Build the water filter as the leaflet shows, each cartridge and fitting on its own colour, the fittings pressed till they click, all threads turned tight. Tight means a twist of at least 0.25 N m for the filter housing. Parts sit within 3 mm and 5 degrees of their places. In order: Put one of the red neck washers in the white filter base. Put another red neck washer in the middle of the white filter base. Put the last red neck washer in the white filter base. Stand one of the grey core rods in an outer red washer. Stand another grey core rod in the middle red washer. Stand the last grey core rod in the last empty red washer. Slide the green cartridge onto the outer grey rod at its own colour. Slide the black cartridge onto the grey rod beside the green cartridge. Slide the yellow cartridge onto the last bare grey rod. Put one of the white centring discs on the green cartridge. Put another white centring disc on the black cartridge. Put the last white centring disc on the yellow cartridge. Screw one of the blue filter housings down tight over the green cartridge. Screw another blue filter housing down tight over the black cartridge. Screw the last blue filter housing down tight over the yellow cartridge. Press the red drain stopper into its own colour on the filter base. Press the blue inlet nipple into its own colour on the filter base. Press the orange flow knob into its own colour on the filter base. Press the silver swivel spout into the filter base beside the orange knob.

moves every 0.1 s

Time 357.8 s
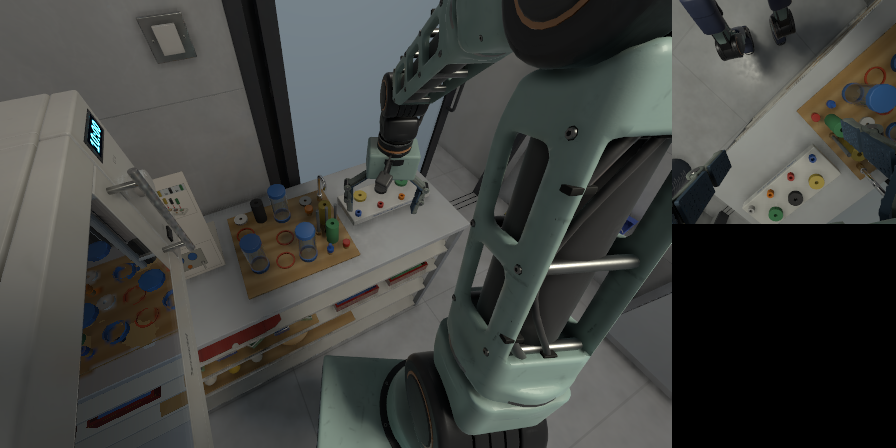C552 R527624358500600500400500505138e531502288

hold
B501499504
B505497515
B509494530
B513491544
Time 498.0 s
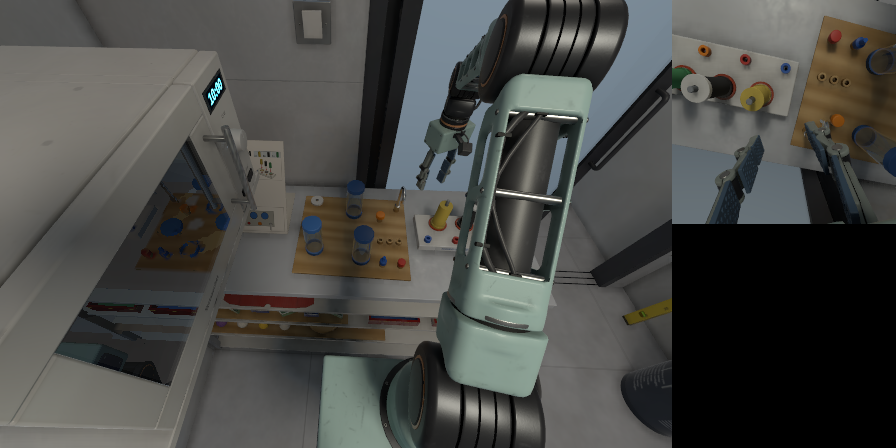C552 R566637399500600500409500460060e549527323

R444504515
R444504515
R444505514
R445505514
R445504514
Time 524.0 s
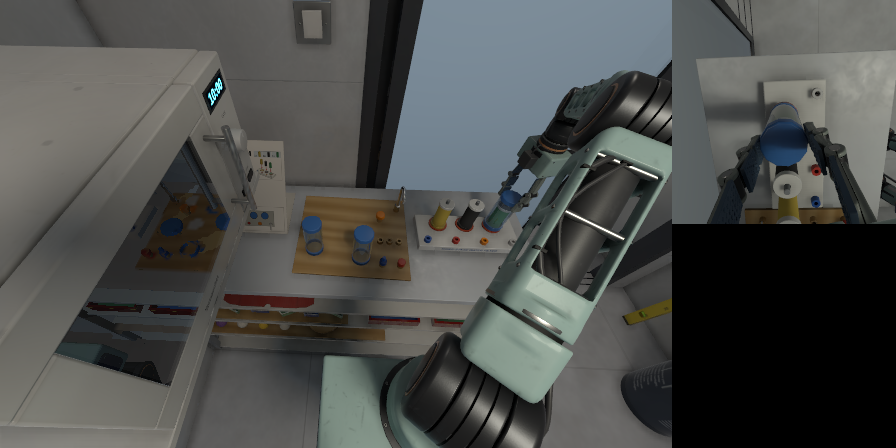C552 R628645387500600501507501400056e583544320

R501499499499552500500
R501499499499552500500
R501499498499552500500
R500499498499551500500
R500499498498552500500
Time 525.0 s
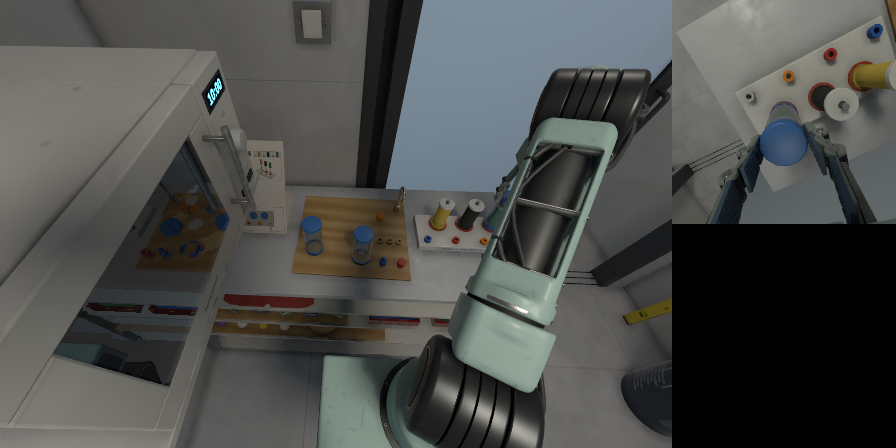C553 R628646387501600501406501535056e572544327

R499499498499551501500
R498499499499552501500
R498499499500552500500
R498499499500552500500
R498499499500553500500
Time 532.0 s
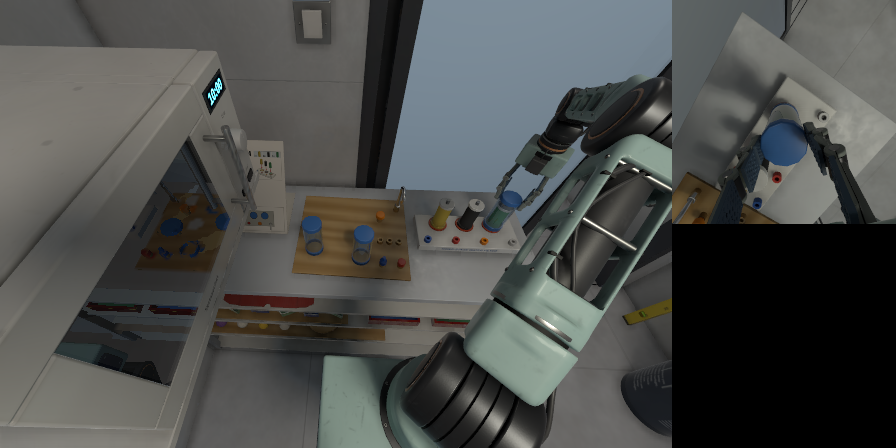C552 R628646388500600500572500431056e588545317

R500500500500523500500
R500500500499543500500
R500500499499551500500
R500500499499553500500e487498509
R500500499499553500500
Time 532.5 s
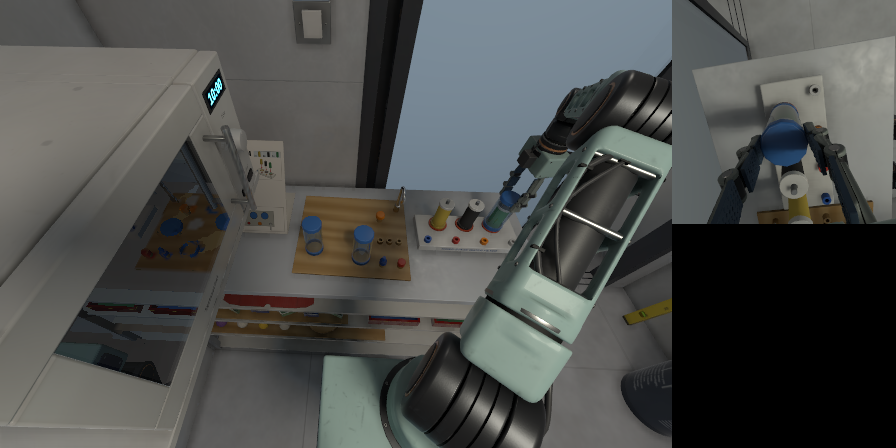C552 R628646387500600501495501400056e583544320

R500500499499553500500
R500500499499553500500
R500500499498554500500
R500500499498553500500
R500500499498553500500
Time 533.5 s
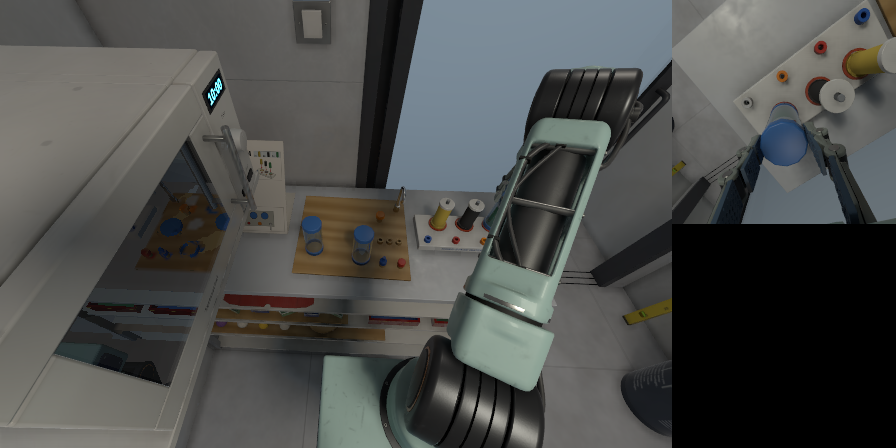C552 R628646387501600500413501550056e572545327

R499500499500553501500e490506509
R499500499500552501500
R499500499500553501500
R499499500500553500500
R499499500500553500500
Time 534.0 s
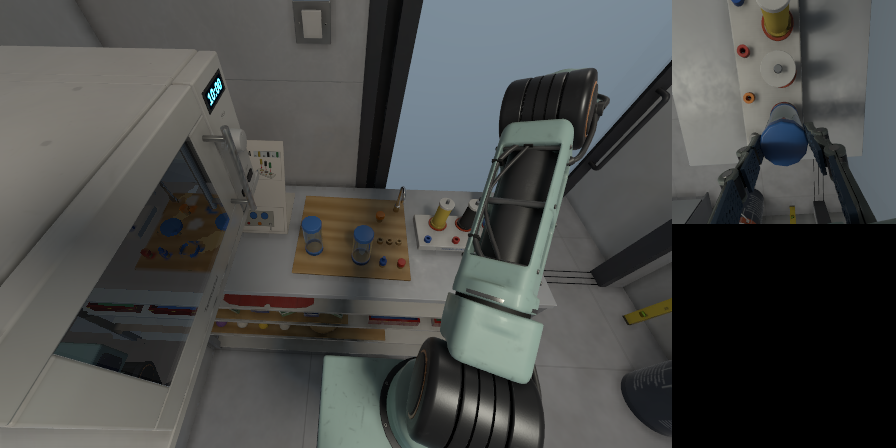C552 R628646387500600500496500600055e567548332

R499499500500554500500
R499499500500554500500
R499499500500553500500
R499499500500553500500
R500499500500553499500
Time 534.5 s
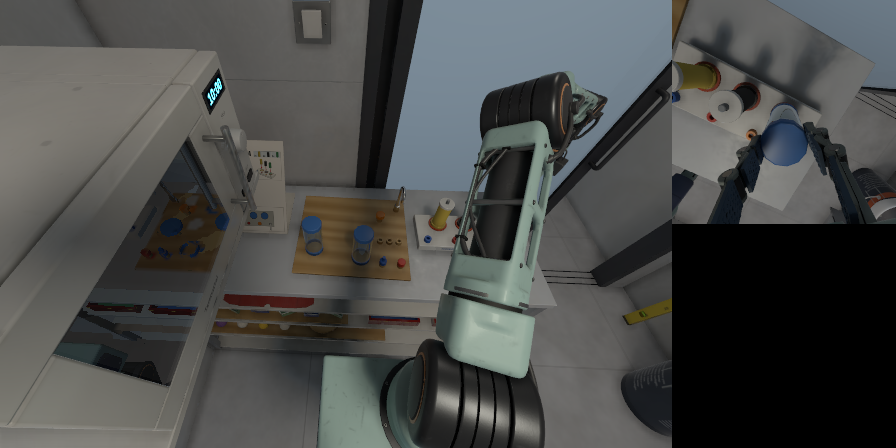C552 R628646387500600500583500555055e563551335

R500499500500553499500e491509508
R500499500500553499500
R500499500500553499500
R500499500499554499500
R500499500499551499500
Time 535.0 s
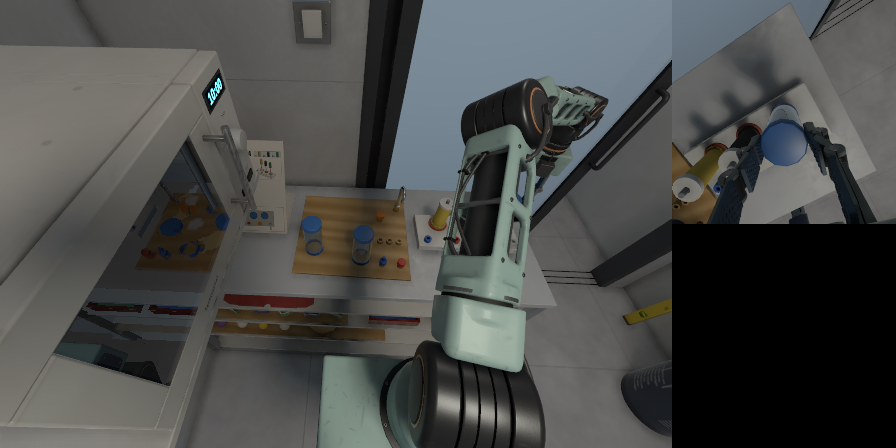C552 R628646387499600501591501458055e560555338

R500499500499540499500
R500499500499527499500
R500499500499518499500
R500499500499512499500
R500499500499507499500
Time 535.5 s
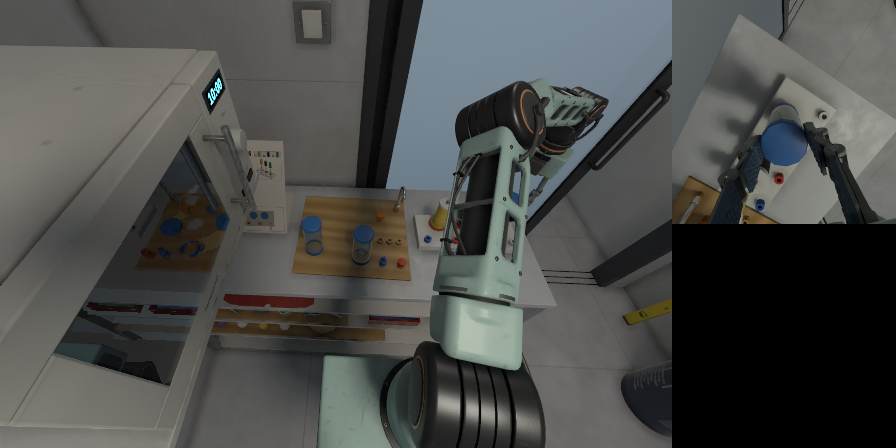C552 R628646387499600501569501427055e558557339

hold
hold
R500499500499504499516
hold
hold
hold
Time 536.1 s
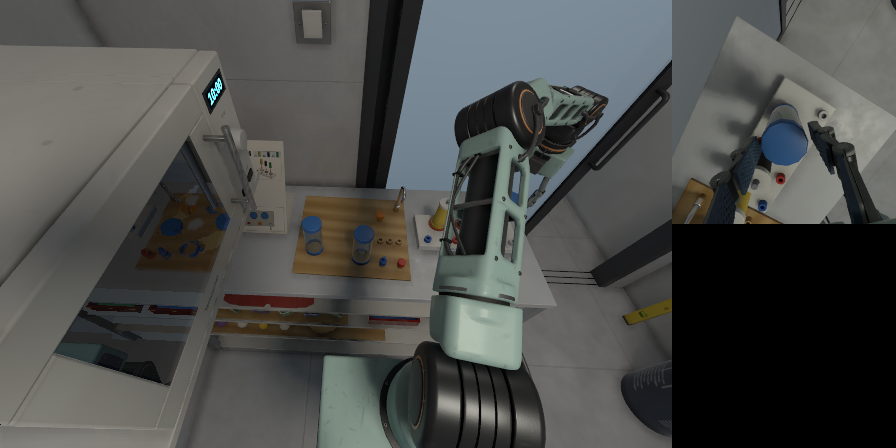C552 R628646388500600500567500426072e558557339

hold
R500500500500501500500
R499494499500500500500
R498482499500499500500
R490472495500492500500e488482496
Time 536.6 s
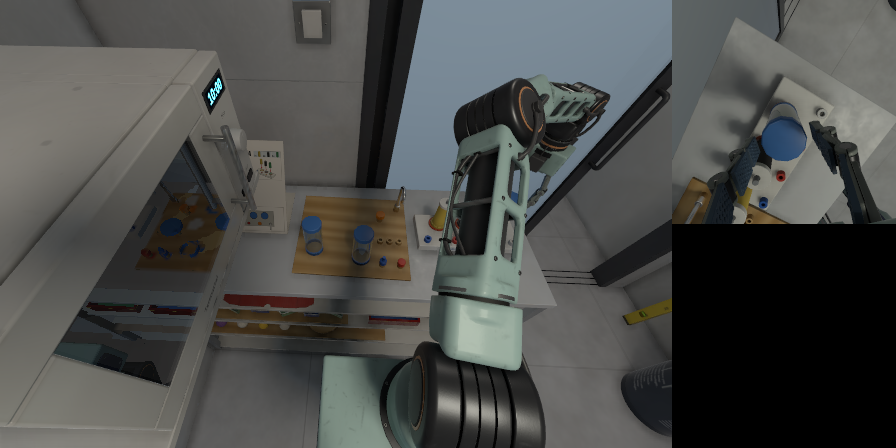C552 R628644387500600500566500425072e557555339

R478468488500481500500e476470493
R464473483500472500500e465462488
R454486479499465500500
R447497478499461500500
R444500479499462500500
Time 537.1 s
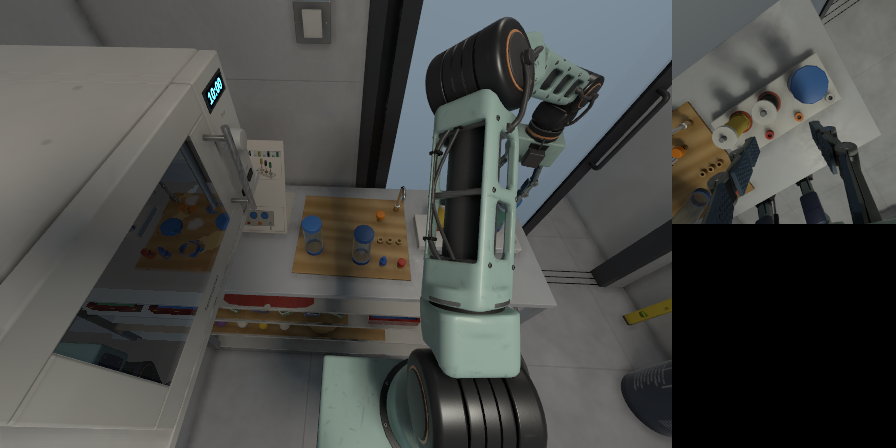C552 R611632379500600501593500464072e539535331

R443500481499464500500
R443500483499465500500
R442500485498466501500
R442500486498468501500
R443500488499470500500
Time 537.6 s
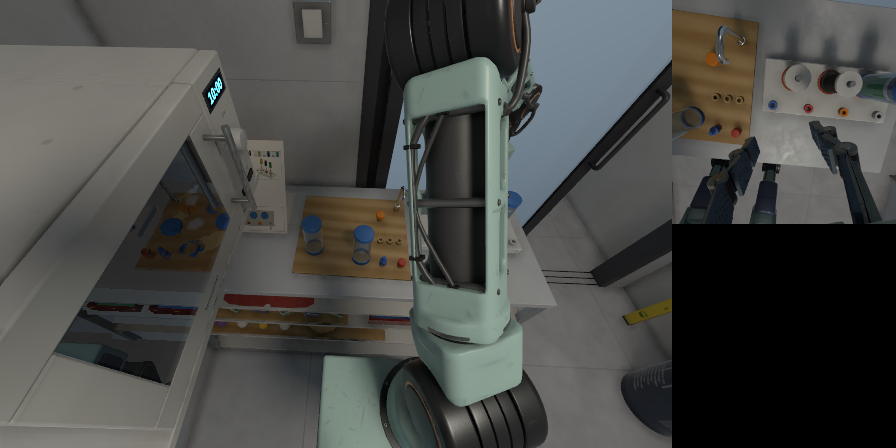C552 R579632370500600500595500531072e523519315

R441500489500470500500
R441500490499471501500
R441500491499472501500
R441501492499473501500
R440503492499474501500
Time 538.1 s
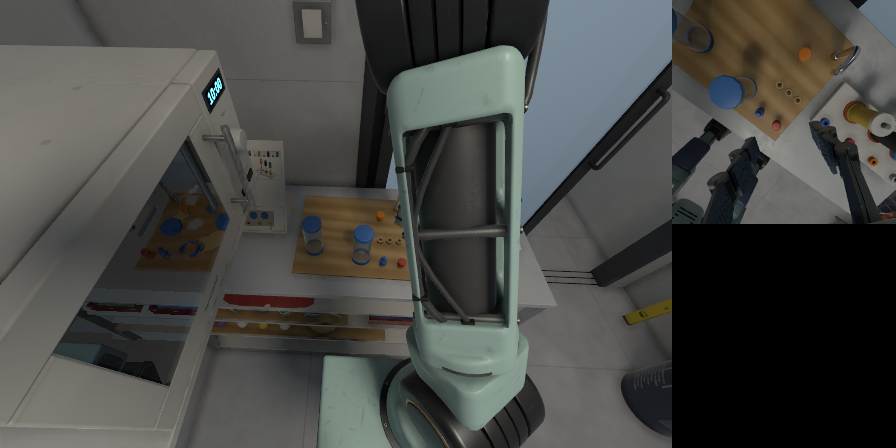C552 R543633363500600500559500581072e514510300

R445509494500476500500
R449517495500478500500
R462523496499484501500
R480526498499491501500
R492521499
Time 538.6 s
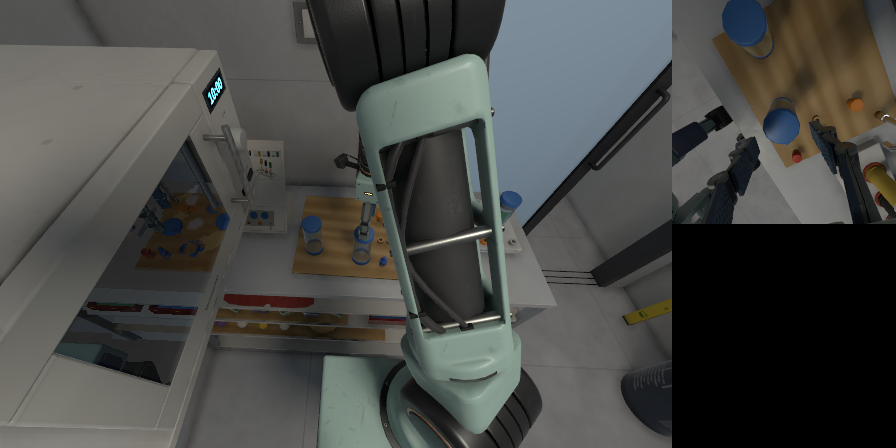C552 R520642361501600499528500596072e507512300

R498509499
hold
hold
R500500501
R499505501
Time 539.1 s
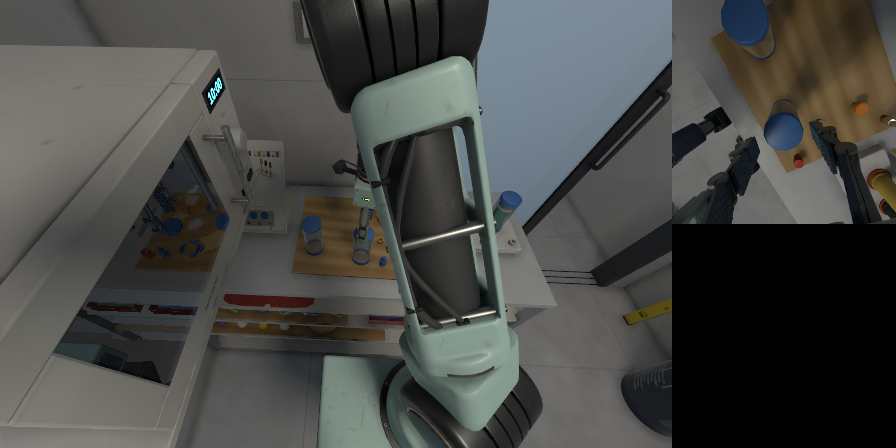C552 R519645361500600500528500596072e507513301

R499513501
R499517501
R500517500
R500512500
hold
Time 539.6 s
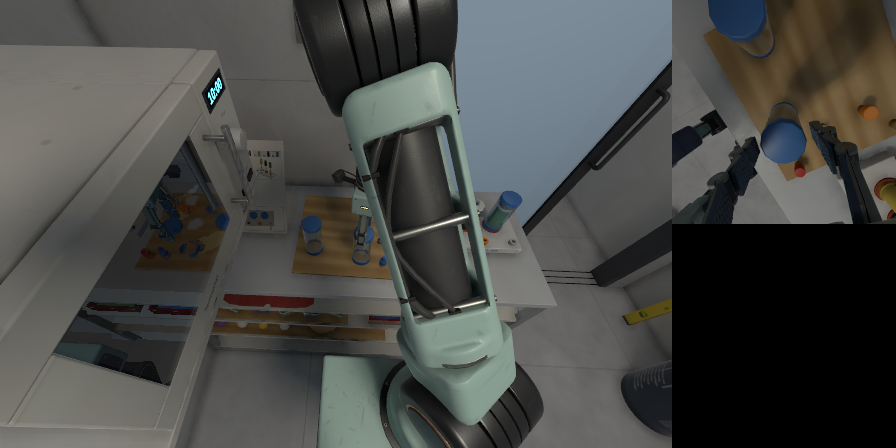C552 R519652361500600499528501596072e505517306

hold
hold
hold
R500500500500500500480
hold
hold
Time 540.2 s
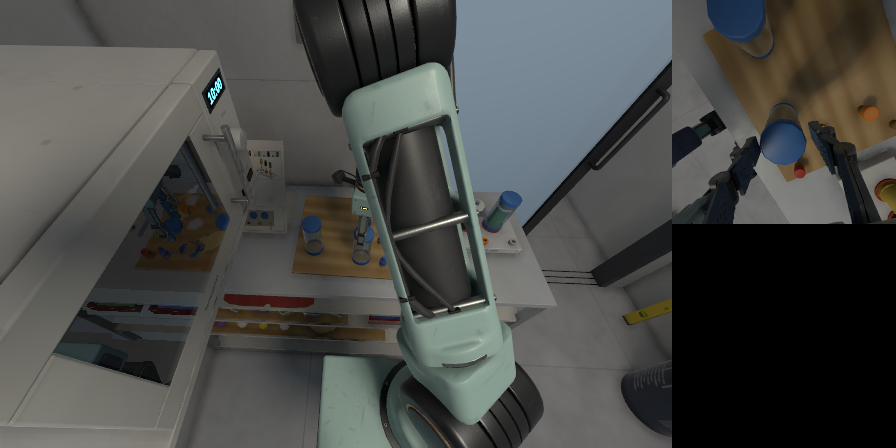C552 R519652361500600500528500596065e505517306

hold
hold
hold
R501494500500499500495
R502483500500497500500
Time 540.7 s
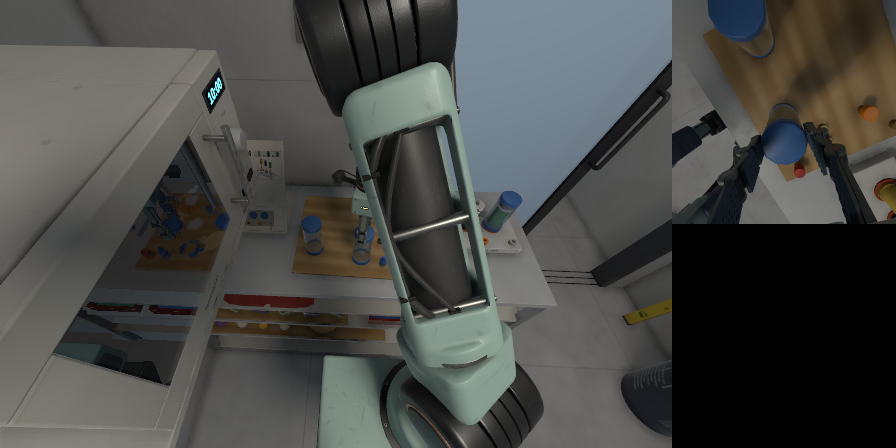C552 R519651361500600500527500596056e506516305

R506471502500491500500
R513461505500480500500e515484483
R522461508500468500500e521485486
R530470509499460500500e525490494
R534478511499454500500e526494500
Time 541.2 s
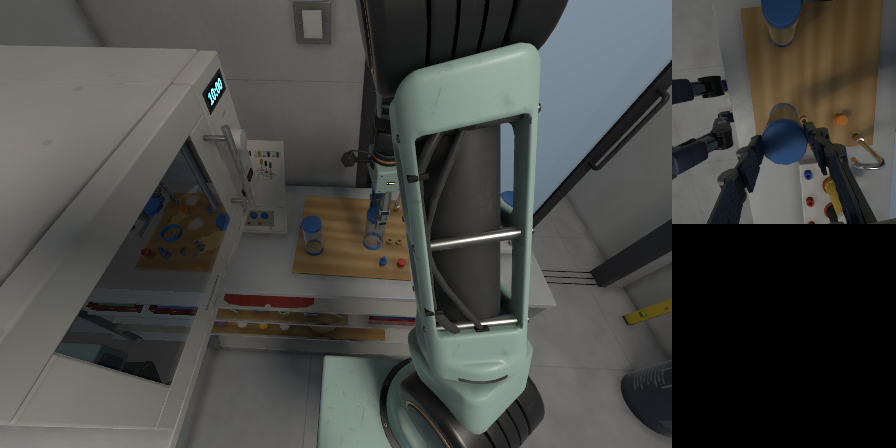C552 R528634364500600500481500598056e515509298

R534484511499453501500e524496503
R533487510500453500500e522498504
R534487511500452500500e521499504
R534487511500452500500e520500505
R533487510500452500500
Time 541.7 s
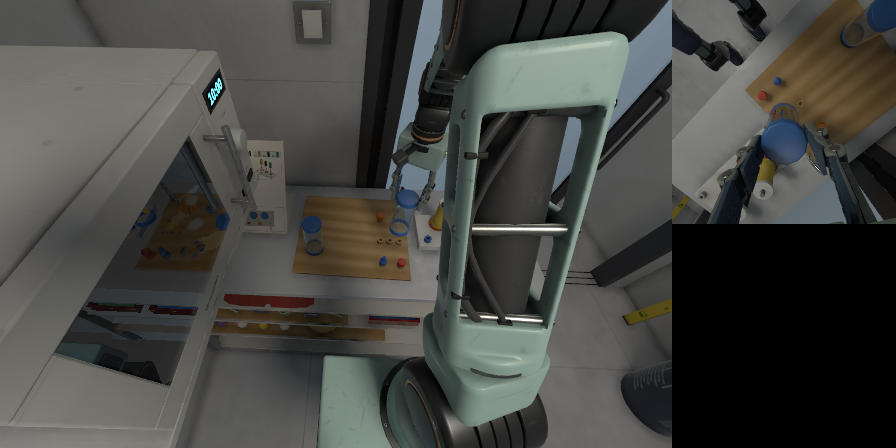C552 R545626369500600500415500553056e528508300

R534487510500452500500
R534487511500452500500
R533488511500452500500
R533488511500452500500
R534487510501452500500
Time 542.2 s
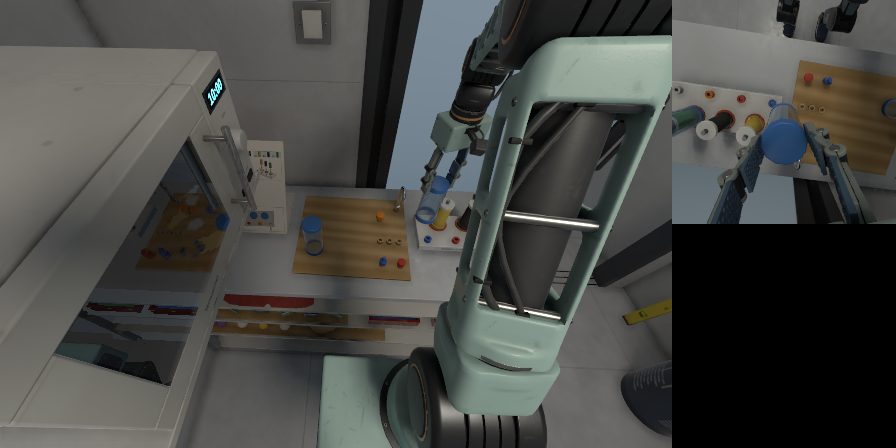C552 R566619376500600500410500457056e539510303

R534487511501452500500
R534487510500453500500
R534488511500452500500
R534487511501451500500e520509508
R534487511501452500500
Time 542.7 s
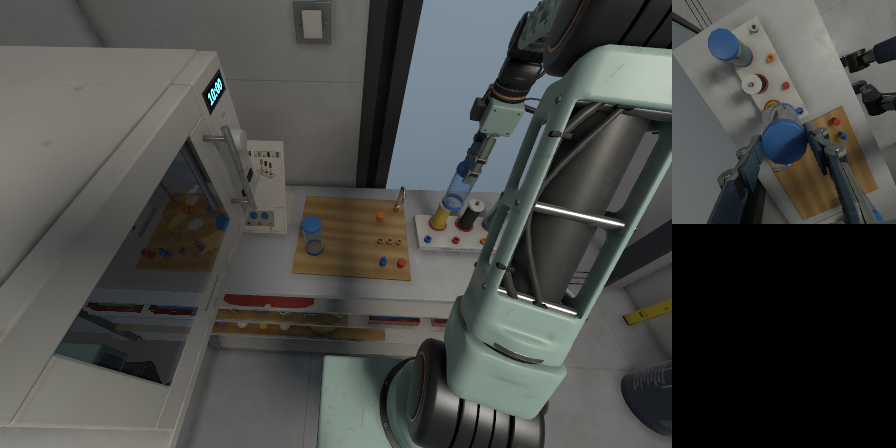C552 R585611382500600500480500402056e551513306

R533488511501452500500
R534491511501451500500
R533499510501454500500
R531510509500457500500
R523519507500467500500
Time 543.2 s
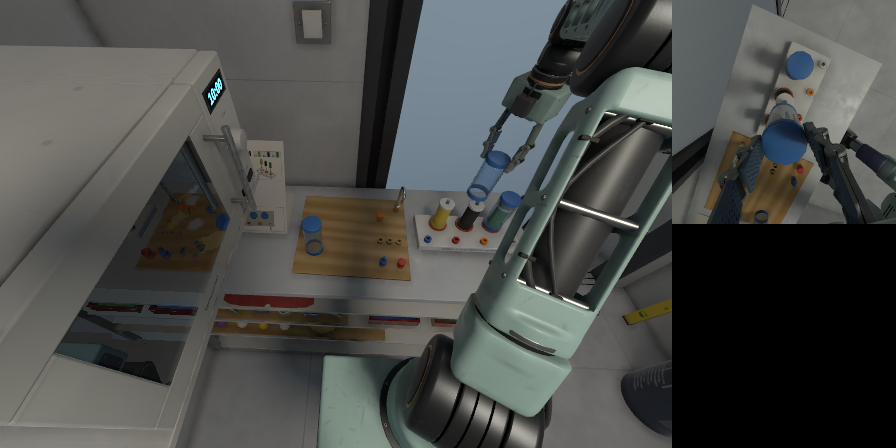C552 R603609387500600500563500422056e565522311

R512524504501482500500
R504519501501493499500
R500509500
hold
R500500500500500500500
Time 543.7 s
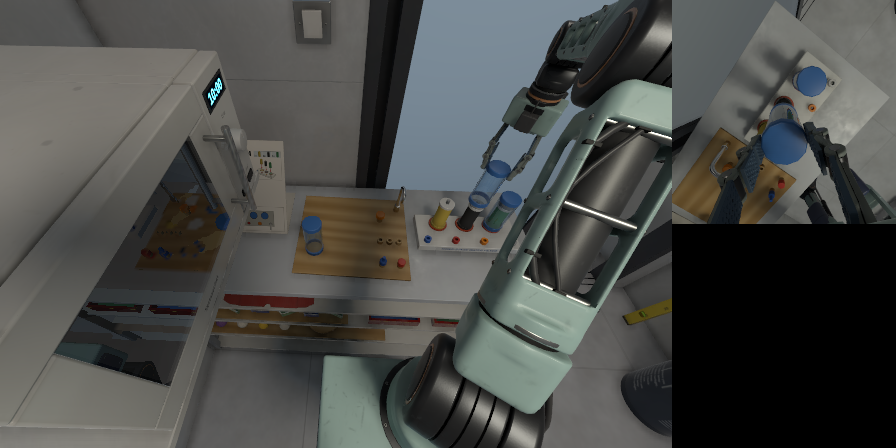C552 R606617388500600500575500434056e569525313

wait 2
R499499499
R499499498
hold
R500503500
R500509500
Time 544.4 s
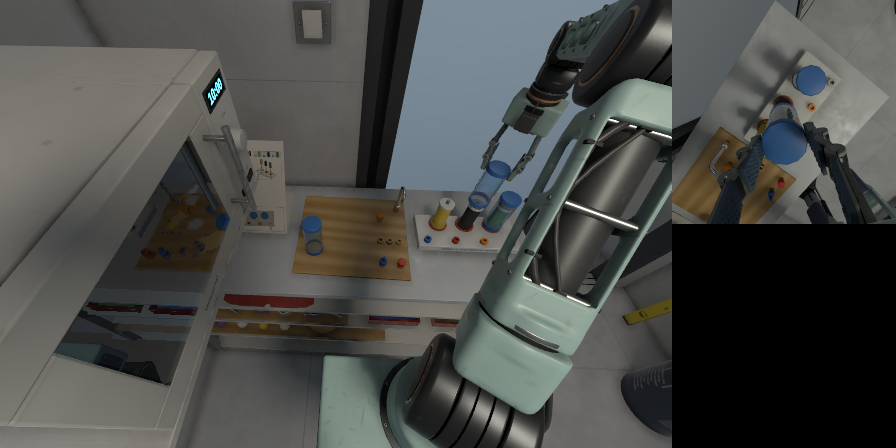C552 R606617388500600500575500434056e569525313

R500514500500499500500
R500515500
R500519500500499500500
R500526500500498500500
R501532500500498500500
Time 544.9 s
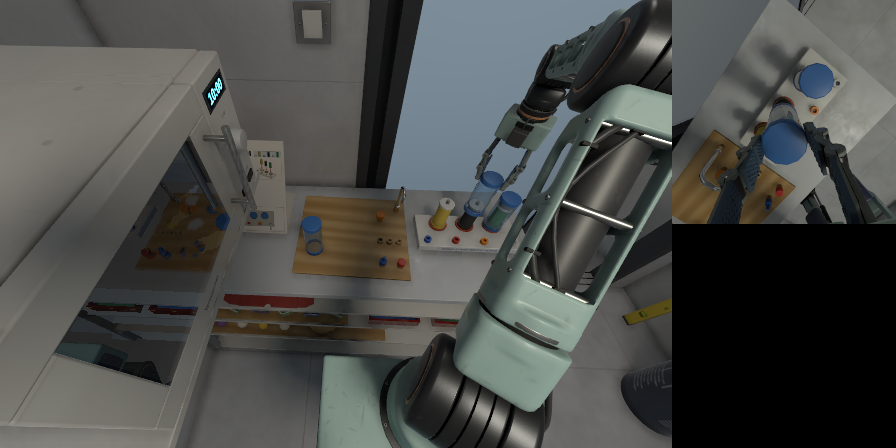C552 R606628388500600500577500436056e570528315

R501534500500498500500
R500531500500498500500e510512505
R500525500501498500500e511510502
R500516500e508506501
R500506500500499500500e504503500
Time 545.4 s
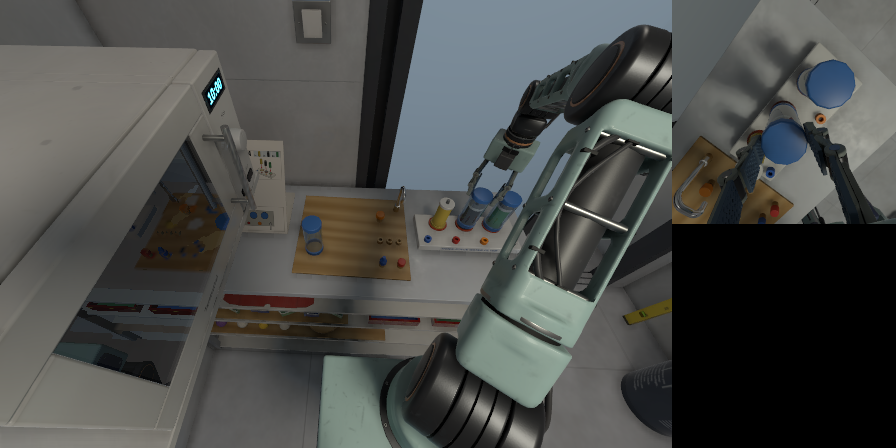C552 R606642388500600500579500439056e575533317

hold
hold
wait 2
R499500501
R499501501
R499504500
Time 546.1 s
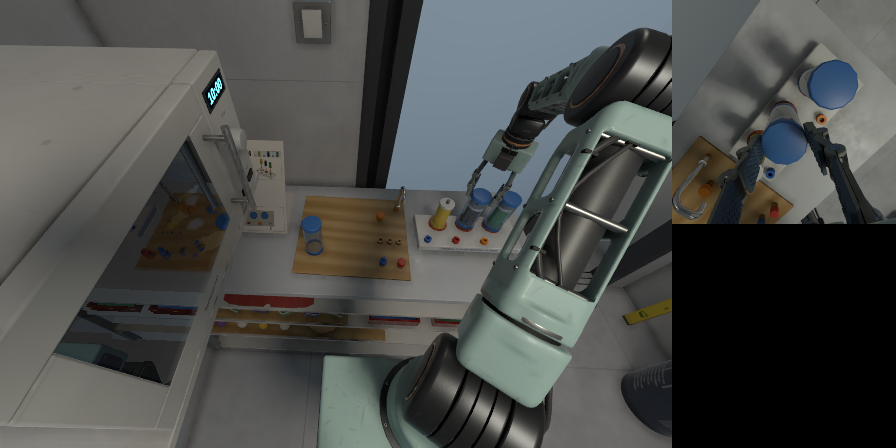C552 R606643389500600500579500439056e575534318

R500506500500504500500
R500506500500522500500
R500506500500542500500
R499506499500551500500
R499506499500552500500
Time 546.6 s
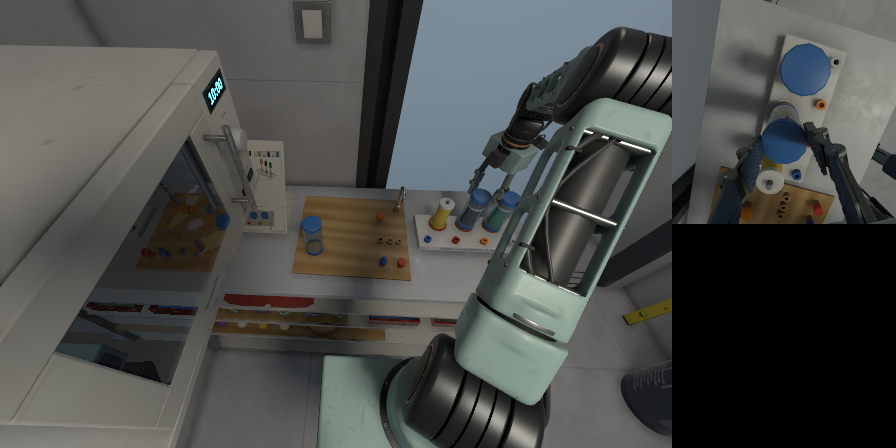C552 R607643389500600500538500407056e572534320

R499505500500551500500
R499505500500552500500
R499505500500553500500
R499505500499553500500
R499505500499552500500e485504510
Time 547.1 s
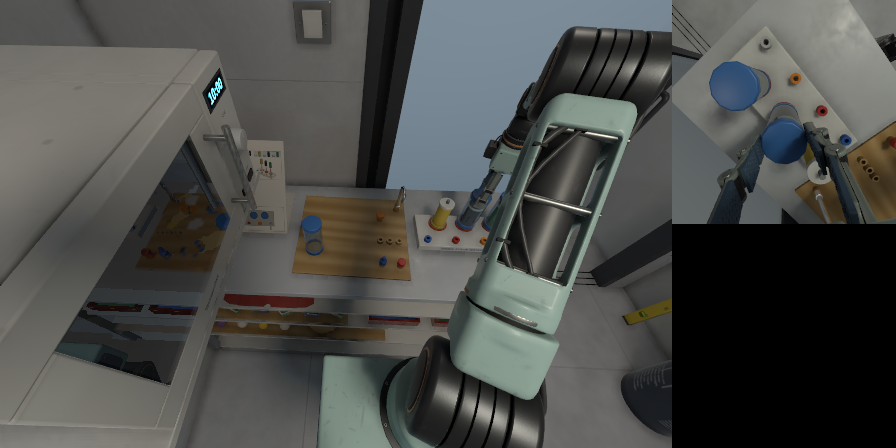C552 R607643389500600501444501417056e565534324

R499505501499552500500e484505511
R500505501499552500500
R500505501499552500500
R500505501499553500500
R500505501500553500500
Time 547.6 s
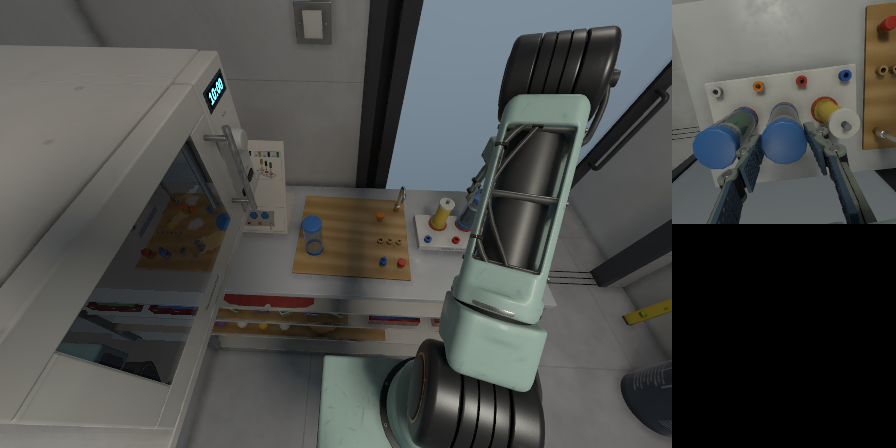C552 R606644389500600500400500501056e558535328

R500505501500552500500
R500505501500552500500
R501505501500552500500
R501505501500552500500e486510510
R501505501500552500500
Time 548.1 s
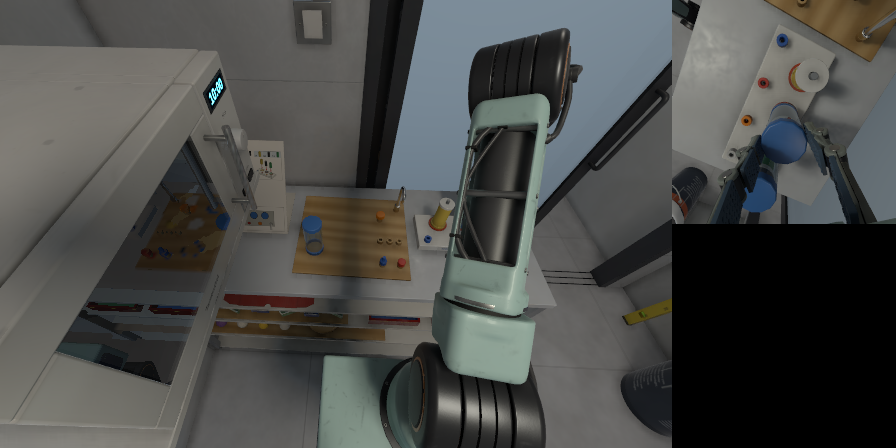C552 R606644389500600500439500579056e551538332

R501504501500552500500
R501504501500553499500
R501504501500553499500
R501504500500553499500
R501504500500552500500
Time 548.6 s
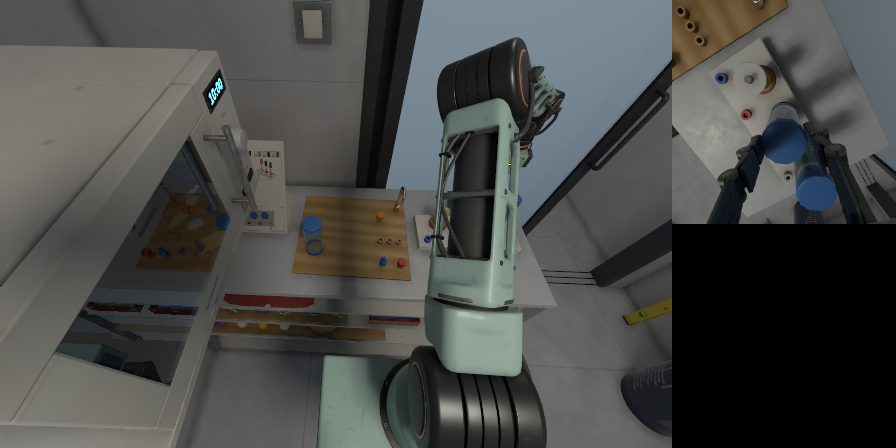C552 R606644389500600500542500591056e545542335

R501504500500552500500e489512508
R501504500500553499500e488514509
R501504500499552499500e489513507
R501504500499553499500e491512507
R500504499500553499500e491511507
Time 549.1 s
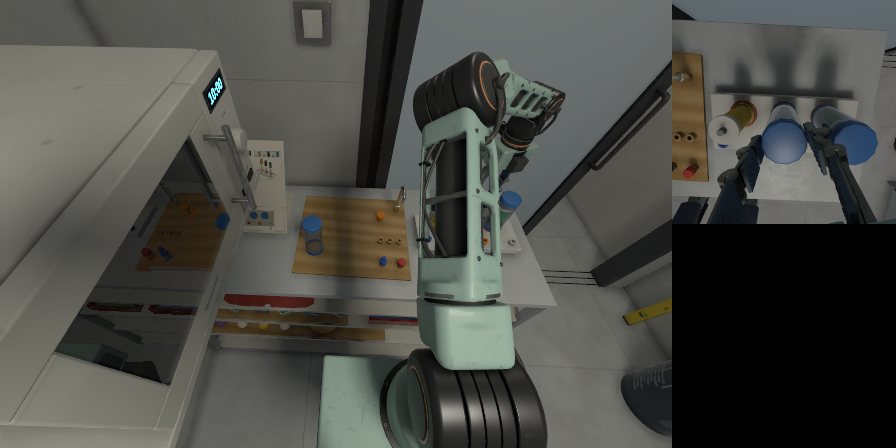C552 R606644389500600500599500515056e540548339

R500504499500552500500e491512506
R500504499500551500500
R500504499500548500500
R500504500499531500500
R499504500499511500500
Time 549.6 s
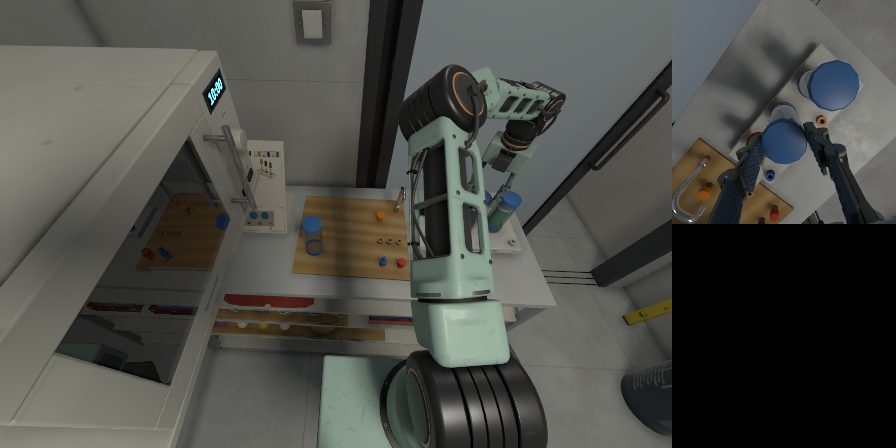C552 R606644389499600500577501436056e537553341

hold
hold
R499504500500500500512
hold
hold
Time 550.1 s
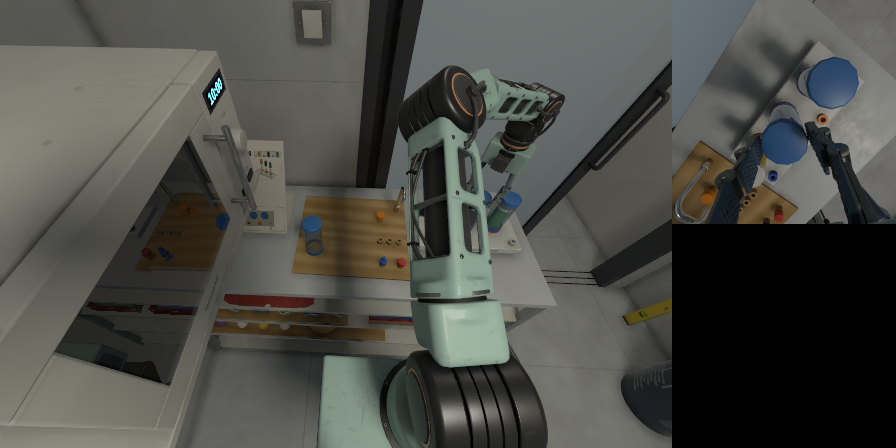C552 R606645389499600500576501435065e536553341

hold
R501499499500497499500
R501500500500478500500
R500500500499457500500
R500500500500447500500e506491496
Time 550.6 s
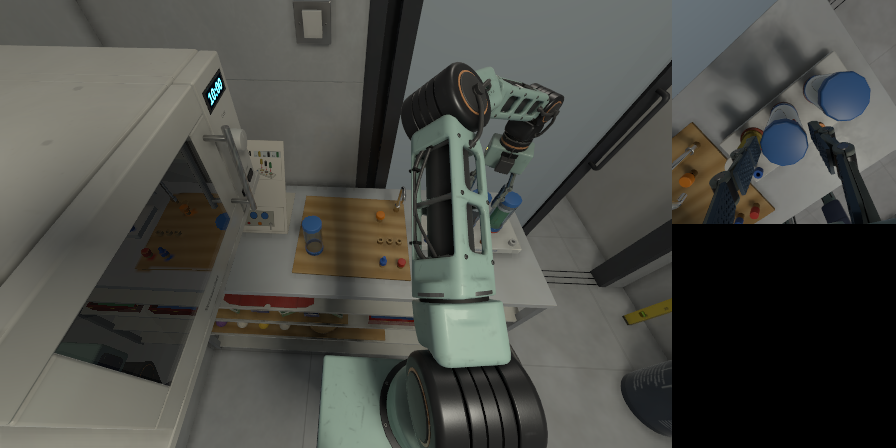C552 R606645388500600500589500454068e538551340

R500500500500446500500
R501500500500446500500
R500500500500446500500
R500500500500447500500
R499500500499447501500e509493495
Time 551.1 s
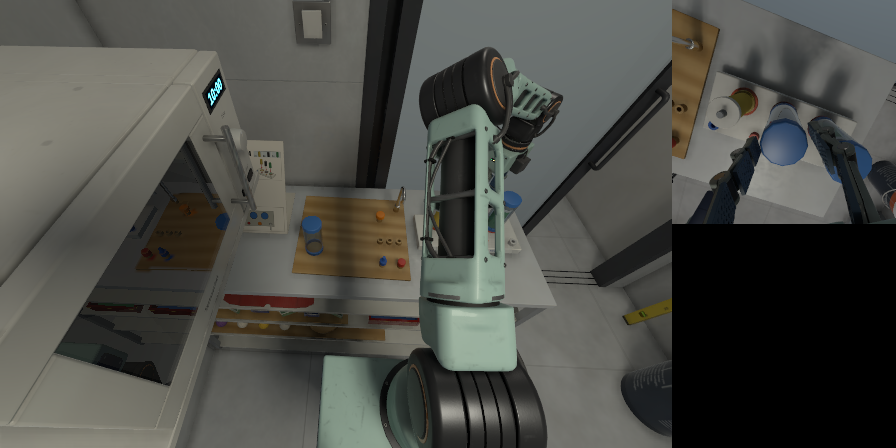C552 R606645389500600500579500561068e542545337

R500500500499447501500
R500500500500446500500
R501500499500447500500
R500500499500446501500
R500500500500446501500e510493494
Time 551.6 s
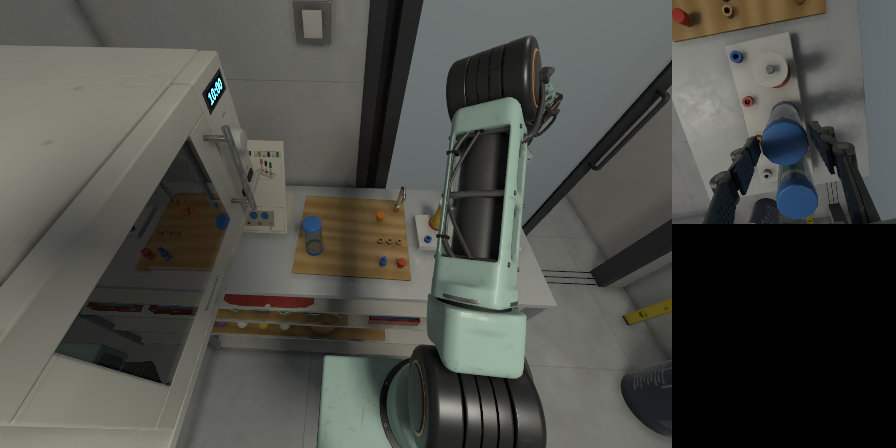C552 R606645388500600500499500600068e549540334

R500500500500447500500
R499500500500447500500
R501500500500447500500
R500500500500447501500
R499500500500447501500
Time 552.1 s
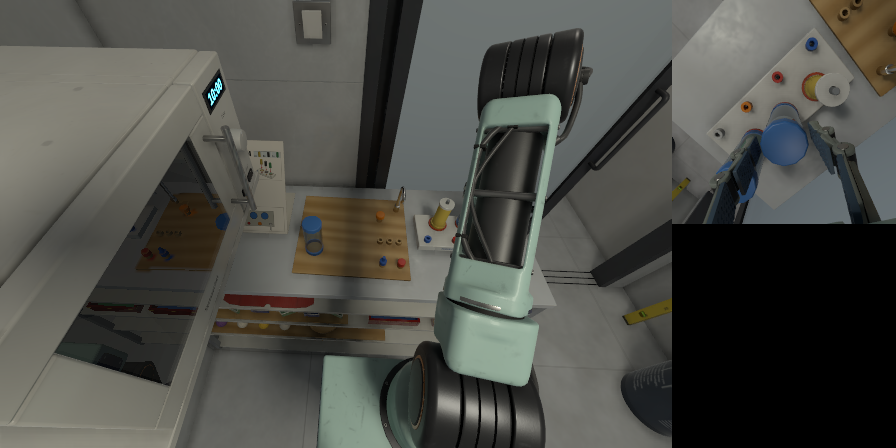C552 R606645388500600500409500542068e555537330

R500500500500446500500
R500500500500446500500
R500500500500446500500e511497494
R501501500500448501500
R500501500500447501500
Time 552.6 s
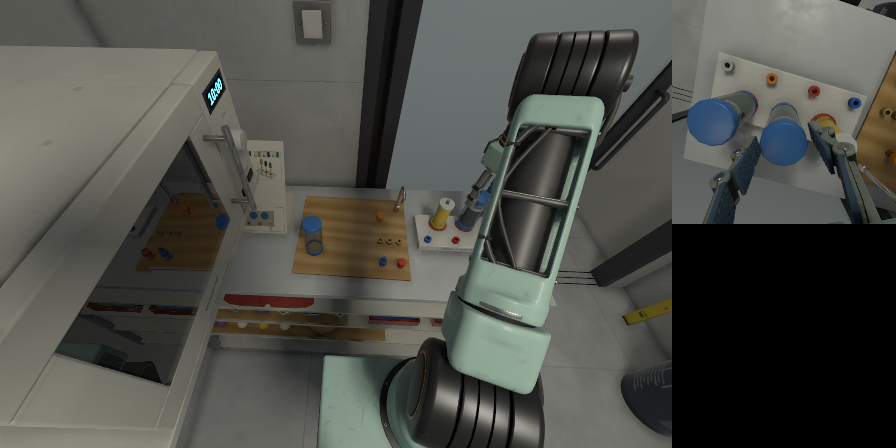C552 R606645388500600500417500444068e562535326

R500500500501446500500
R499500500501447500500
R499500500500447500500
R500500500500447500500
R500500500500446501500e511501494
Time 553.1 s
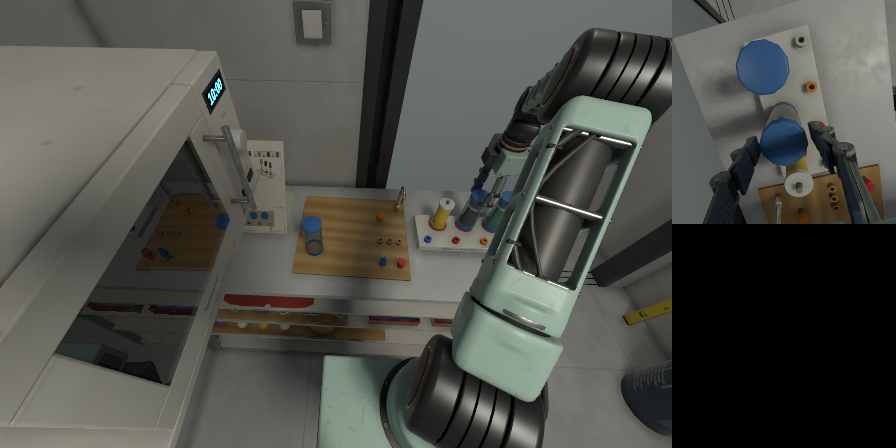C552 R606645389500600500496500400068e570534321

R500500499500447501500
R500500500500451500500
R500500500500469500500
R500500500
hold
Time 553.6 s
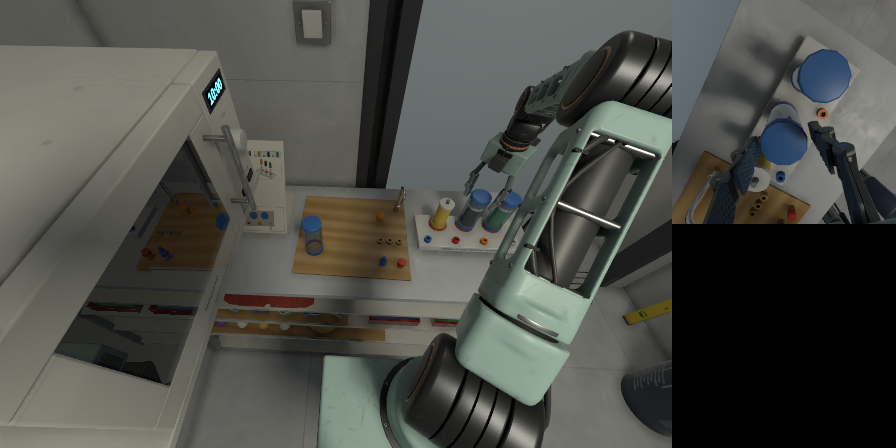C552 R606645388500600500568500426068e574535319

R500500500501500500500
hold
hold
R500500500500500500484
hold
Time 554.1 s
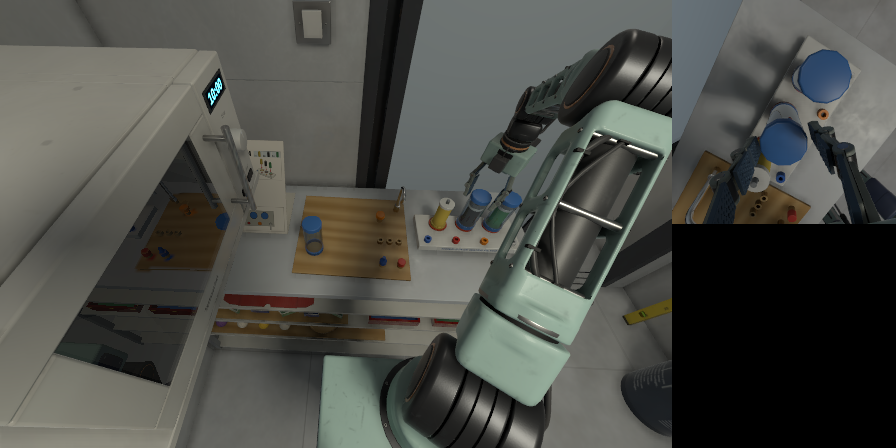C552 R606645388500600500568500426068e574534319

hold
hold
R500500500
hold
R500500500499504500495
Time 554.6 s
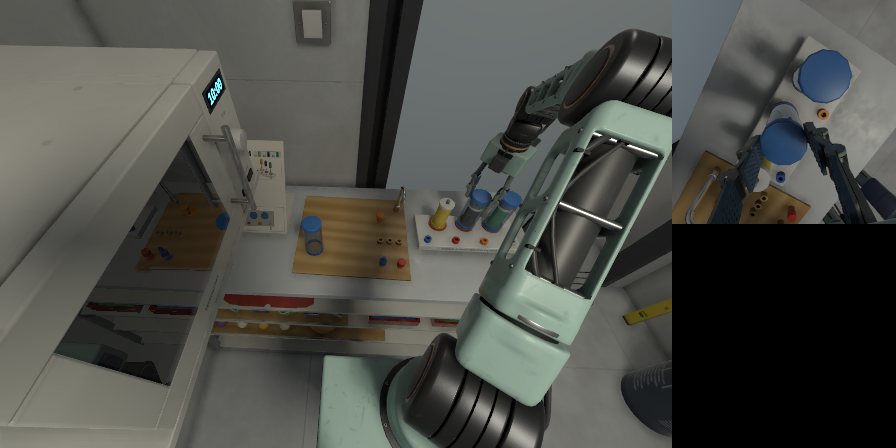C552 R606645388500600500568500426056e574534319

R500500500499522500500
R500500500499542500500
R500500500499550500500
R500500500499551500500
R500500499499551500500
